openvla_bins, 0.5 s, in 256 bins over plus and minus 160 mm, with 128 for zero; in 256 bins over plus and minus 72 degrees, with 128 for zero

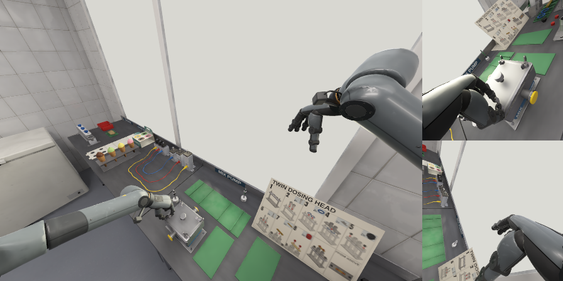R 292 -12 449, 0 84 55, 4 -55 83, 96, tips 17 -13 122, 29 106 123, 6 107 125, -18 107 121. L -223 371 707, -2 84 55, -89 23 -38, 10, tips 25 -28 124, 25 -66 126, 6 -44 75, -13 -40 67. Base. Camera 835, 0 -83 -55

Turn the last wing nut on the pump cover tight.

128 128 128 128 128 128 255 128 128 128 128 128 128 128 128 128 128 128 128 127 126 130 129 130 129 0 129 122 126 127 135 126 128 128 126 128 128 126 128 128 128
